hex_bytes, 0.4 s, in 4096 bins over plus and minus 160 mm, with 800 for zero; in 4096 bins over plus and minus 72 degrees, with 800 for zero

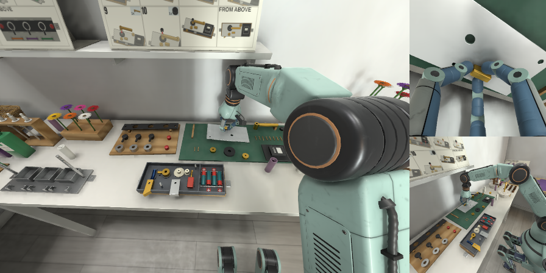R 99 433 491, -5 99 12, -100 -6 7, 17, tips 0 -16 147, 13 8 147, -16 9 147. Base. Head 3 45. Camera 468, 0 71 70, 100 0 0

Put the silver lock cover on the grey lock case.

800800800800800800F8780092375D6DA75F71296572A711800800800800800
